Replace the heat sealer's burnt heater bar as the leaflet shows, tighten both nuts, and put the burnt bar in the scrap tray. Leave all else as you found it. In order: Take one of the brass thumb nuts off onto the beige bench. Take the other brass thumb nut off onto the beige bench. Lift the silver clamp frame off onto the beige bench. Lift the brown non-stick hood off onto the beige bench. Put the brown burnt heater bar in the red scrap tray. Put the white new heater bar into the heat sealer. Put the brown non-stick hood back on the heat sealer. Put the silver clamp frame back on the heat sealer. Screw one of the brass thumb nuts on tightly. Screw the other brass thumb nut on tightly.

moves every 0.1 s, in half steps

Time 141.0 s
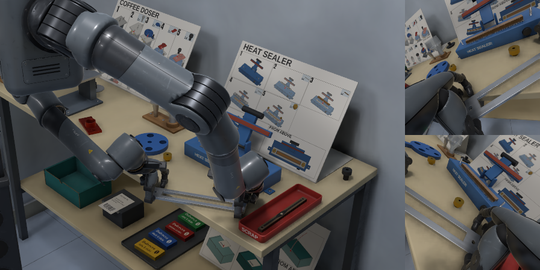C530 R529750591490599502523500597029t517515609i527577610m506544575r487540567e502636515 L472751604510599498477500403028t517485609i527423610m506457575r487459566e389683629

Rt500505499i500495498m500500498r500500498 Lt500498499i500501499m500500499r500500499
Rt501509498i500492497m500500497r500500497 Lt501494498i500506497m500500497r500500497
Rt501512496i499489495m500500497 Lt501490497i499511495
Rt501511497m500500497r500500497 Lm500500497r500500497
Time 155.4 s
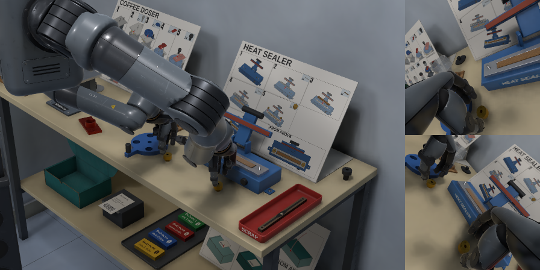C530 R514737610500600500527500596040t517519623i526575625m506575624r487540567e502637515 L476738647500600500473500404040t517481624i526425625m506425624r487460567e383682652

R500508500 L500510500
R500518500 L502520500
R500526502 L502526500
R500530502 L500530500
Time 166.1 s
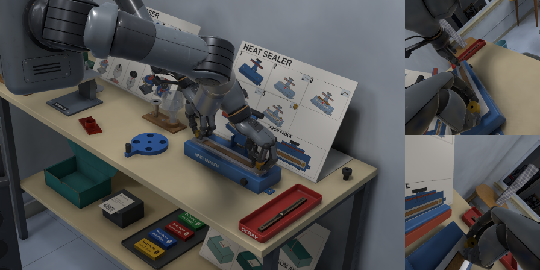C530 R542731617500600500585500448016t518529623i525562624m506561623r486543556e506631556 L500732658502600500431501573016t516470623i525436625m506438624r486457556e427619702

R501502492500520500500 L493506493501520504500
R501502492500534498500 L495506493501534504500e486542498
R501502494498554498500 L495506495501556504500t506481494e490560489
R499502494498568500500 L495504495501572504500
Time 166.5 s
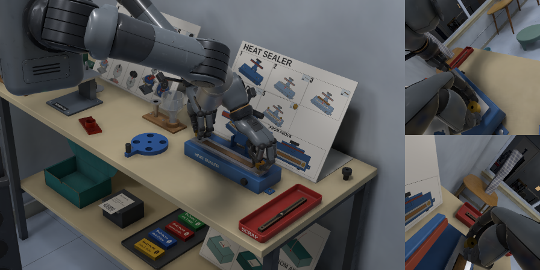C530 R542731617500600500569500427016t518529623i525562624m506561623r486543556e503635561 L500731658501600501454500589016t516470623i525436625m506438624r486457556e426626701

R499502494500578500500 L495504495501582504500
R499500496500584500500 L495504497500588502500e549536455
R497500494500568500500 L493504497500570502500
R497502494500534498500 L493504497501534504500
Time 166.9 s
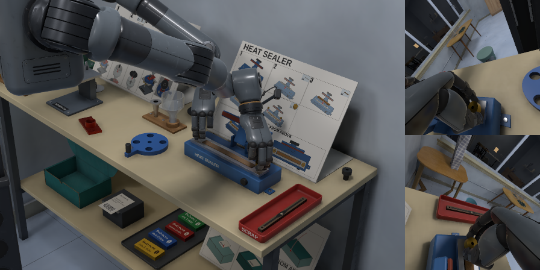C530 R542731617500600500520500402016t517529623i525561624m506561623r486543556e494641574 L500731657502600500510500599016t518470623i525436625m506439624r486457556e434633693

hold
hold
R497500496500496500500t501515496i500493498m500496499 L493504497500496502500t502485496i499511497m500503499
R497500496500492500500t500505499i500498500m500499500 L493502497500492502500t501495499i500504499m500501500
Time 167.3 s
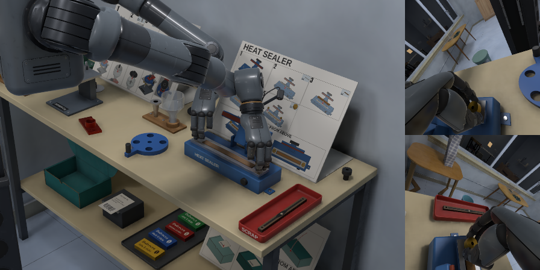C530 R542731617501600500516500401016t517529623i525561624m506561624r486543556e494641575 L500731657501600500513500599016t518471623i525436625m506439624r486457556e435633692

R497500496498482500500t500499500i500501500m500501500 L495502497500480502500t500501500i500499500m500499500
R497500496498466500500t500499500i500501500 L495502497500466502500i500498500m500499500
R500498498500434500500t499499500i500502500m500502500e545474444 L493502497500434502500t501501500i500497500m500498500e463478535
R500498498500410502500t499499500i500502500m500503500 L495500497498410502500t501501500i500497500m500498500
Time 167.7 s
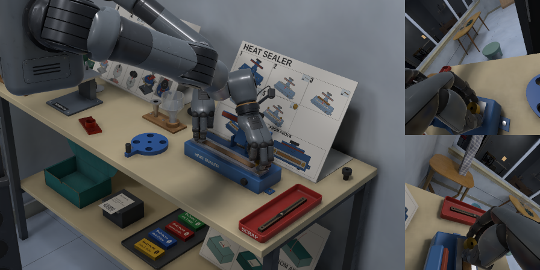C530 R542731617501600500536499407021t518526624i525563625m506562624r486543556e499638567 L500732657501600501494499600021t517474624i525435625m506437624r486457556e429631697

R497500496500430502500t499496500i501507500m500506500r500499502 L498496498498428500500t501504500i501494500m500493500r500501502
R498500498500462500500t499493500i501509500m500508501r500499505 L500496498498460500500t500506500i501493500m500490500r500501505
R502500502500474500500t499494500m500507501r500499506 L502500500498474500500t499505500m500491500r500502506e501480506
R502502502500478502500t500498500r500499505 L502502502498478500500m500496500r500502506
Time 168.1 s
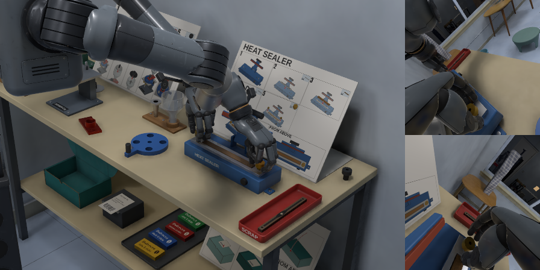C530 R542731616501600499574499433035t517520624i526572625m506571624r487542560e504635559 L499732657500600500449499586035t518478624i526428625m506427625r487459561e426625701

R502500502500480502500t500501500m500502500r500499505e508486488 L502500502500480500500r500501505
R500498500500480500500r500499504 L500498498500480500500m500501500
R498498498502480500500r500499503 L498498498500480500500m500501500r500500502
R500500498502480500500 L501502504502480500500e514472498
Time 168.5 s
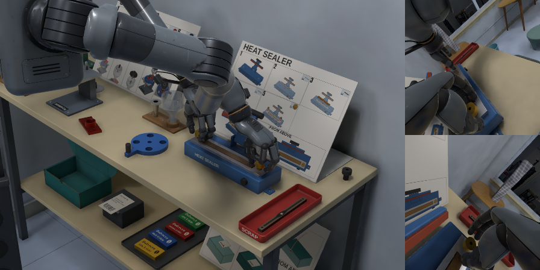C530 R542731616500600500583500445036t517520624i526573625m506573624r487540566e506632556 L499732657499600500436499577036t517479624i526427625m506426625r487460566e428619701

R500500500500480500500r500500501 L502500500500480500500r500500501
R500500500500480500500 L496500487496482501500
R500500500500478500500 L496500490498478500500
R498500500500466500500e509482482 L498500502500466498500
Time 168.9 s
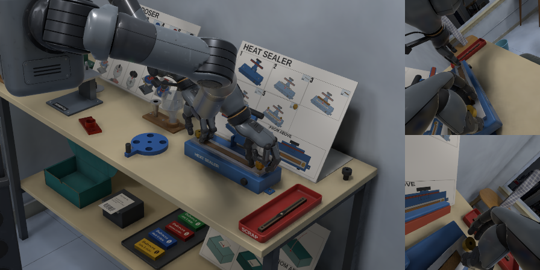C530 R542731616500600500591500459036t517520624i526573625m506573624r487540567e507631553 L499732656499600500425499567036t517479624i526427625m506427625r487460567e422625703

R500498500500454500500 L501498506500454498500
R502500498500448500500 L501498506502448498500
R502502498500444502500 L502500502502444500500
R502500500500426502500e512470462 L502500498500424500500e434594456
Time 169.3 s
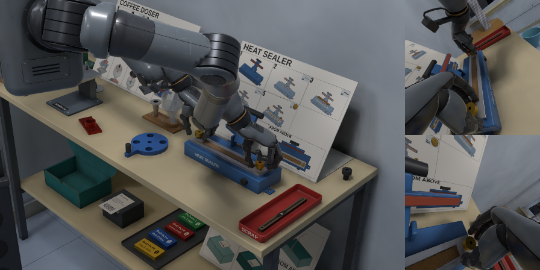C530 R542731616500600500600500496036t517520624i526573625m506573624r487540567e510626546 L499732656499600500406499535036t517479624i526427625m506427625r487460567e404644701

R504500501500404500500 L500500500500402500500
R502500500500394500500e508472450 L500500502502390498500e462602421
R500500500500390502500 L500500502502388500500
R500500500500388502500 L502502502502388500500
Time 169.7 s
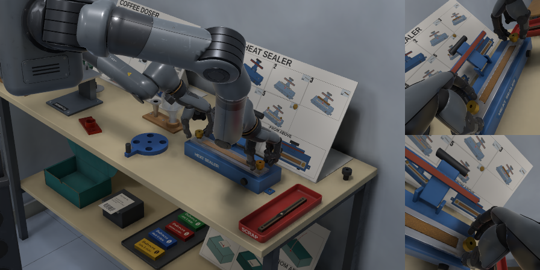C530 R542730617501600500575499567036t517520624i526573625m506573624r487540567e511620537 L498731657500600499409499459036t517479624i526427625m506427625r487460567e396665686

R500502498500390502500 L502502500502388502500e538562402
R500502498498390502500 L502502498500388502500
R500502500498390502500 L504500499500390502500
R500500502501390504500 L502502500500390502500e575520402
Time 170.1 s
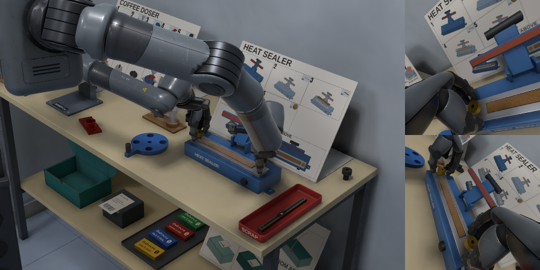C530 R542731617501600499500501600036t517520624i526573625m506573624r487540567e509627535 L499732657500600499470499405036t517479624i526427625m506427625r487460567e406676664

R500500502501394504500 L502500500500394502500
R501498504500426502500 L500500498500426502500
R499498504500462500500 L499502496500462502500
R498498502498480500500 L500500498500478502500
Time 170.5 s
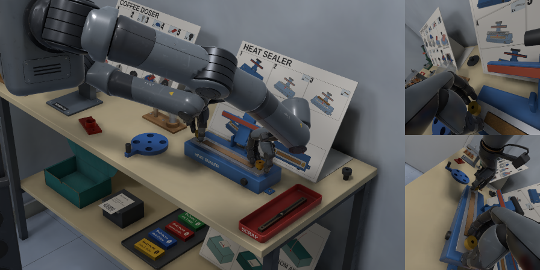C530 R542731617500600500447500585036t517520624i526573625m506573624r487540567e507634548 L499732657500600500526500403036t517479624i526427625m506427625r487460567e417676650

R498498502498484500500 L500498498500482502500
R500498502500484500500 L500500498500484502500
R500500502500484500500 L500500500500484500500
R500500500500482500500 L502500500500482500500
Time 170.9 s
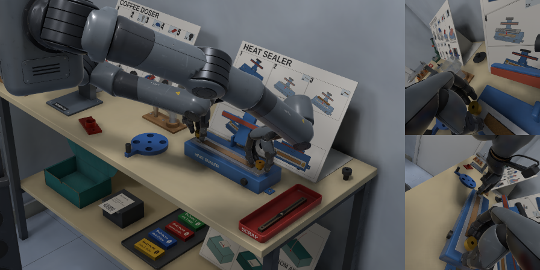C530 R542731617500600500436500577036t517520624i526573625m506573624r487540567e505637553 L499731656500600500538500408036t517479624i526427625m506427625r487460567e420675647

R498500500500482500500 L500500500500482500500
R500500500500484500500 L500498500500484500500
R500500500498484500500 L500500500498484500500
R496502499498482502500e474524537 L500500500498482500500e516492497
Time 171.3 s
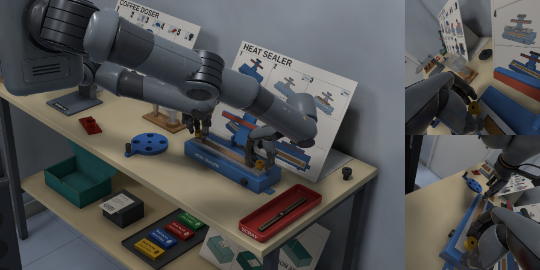C530 R542731617500600500427500568036t517520624i526573625m506573624r487540567e501641559 L499731656500600500550500413036t517479624i526427625m506427625r487460567e423674645

R496500499500482500500 L500500500500482500500
R501492504500486498500 L500500500500486500500
R498496502500494500500 L500500500
R500500500500498500500
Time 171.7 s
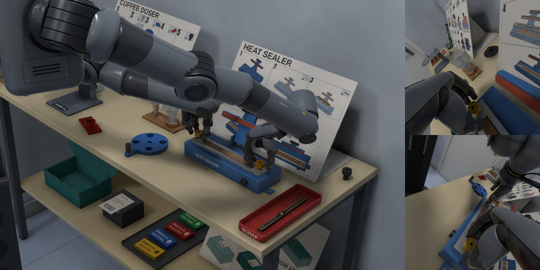C530 R541730617500600500421500561036t517520624i526573625m506573624r487540567e498644563 L499732656500600500558500419036t517479624i526427625m506427625r487460567e425673644

hold
hold
hold
R500500500
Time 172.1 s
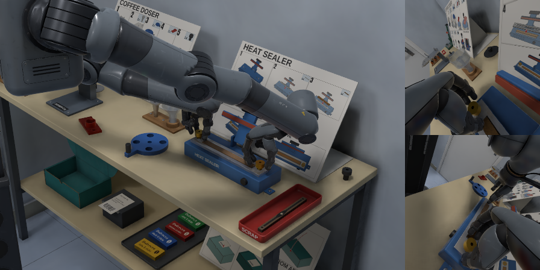C530 R541730617501600500420500560036t517520624i526573625m506573624r487540567e498644563 L499731656500600500558500419036t517479624i526427625m506427625r487460567e425673644

hold
hold
hold
Rt500503500i500497500m500498500 Lt500497500i500503500m500502500
Rt500509500i499492500m500492500 Lt500492500i499509500m500508500
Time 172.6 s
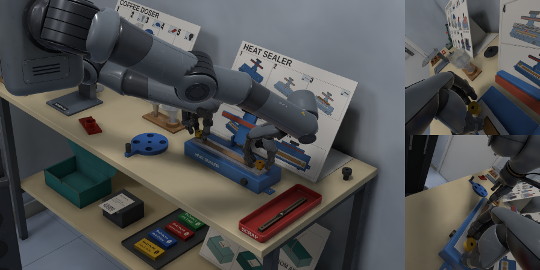C530 R541730617500600500420500560033t517522624i526571625m506572625r487540567e498644563 L499731656500600500558500419033t517478624i526428625m506428625r487460567e425673644

Rt500506500i499494500m500494500 Lt500491500i499509500m500509500
Rt500506498i500497499m500497499r500500499 Lt500494499i500503499m500503499r500500499
Rt501512496i500495498m500496498r500500497 Lt500500499i500503500m500501500r500499500
Rt502519494i499492498m500493497 Lt500501500i500502500m500502500
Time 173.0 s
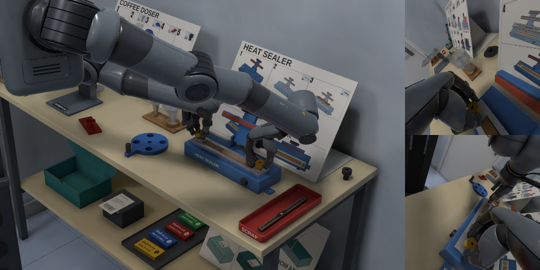C530 R542731617501600500420501560021t517528623i525565624m506566624r487540565e498644563 L499732656500600500558500419022t517472623i525434625m506434624r487460566e425673644

Rt502519494i499492498m500493497r500500497 Lt501493499i500506499m500505499r500500499
Rt502518495m500494498r500500497 Lt501485496i499509497m500507497r500500497
R498500502500502500500t502518495i499493498m500494498r500500497
R502504500500514500500r500500497e526462485 L498500498500514500500i499509497m500505498r500500497e490504514
